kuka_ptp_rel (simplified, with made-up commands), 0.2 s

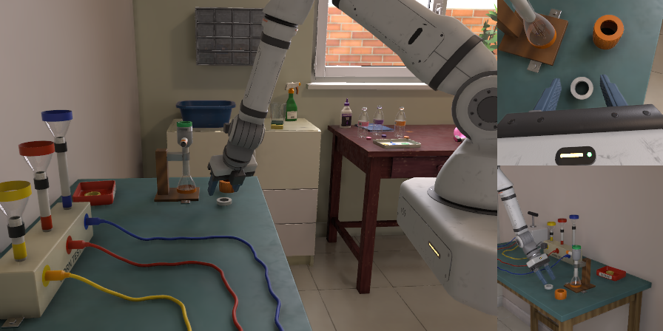R joints 29 47 114 -126 23 -26, 546 -346 45, 30 -53 -79, -87 -49 0, 61. Torso joints 545. Camera 420 706 398, 5 -96 -26, -100 -6 1

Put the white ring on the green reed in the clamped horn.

PTP_REL {A1 0.13, A2 1.49, A3 -0.34, A4 -2.26, A5 0.65, A6 2.32}
GRIP(58.0)
